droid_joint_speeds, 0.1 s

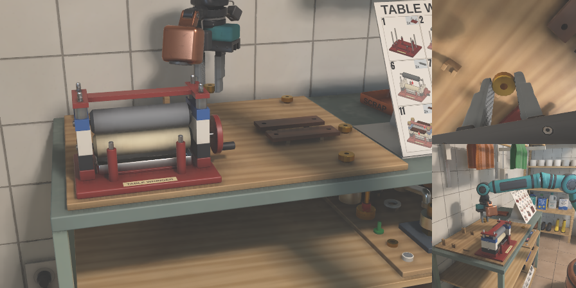R joints -15 30 69 0 81 -122, 919 226 868, 0 0 -100, -68 -73 0, 27. Camera -105 592 1149, 88 -32 -35, -35 -94 -1

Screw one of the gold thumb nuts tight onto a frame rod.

[-0.17, -0.26, 0.15, -0.01, 0.10, -0.34, 0.81]
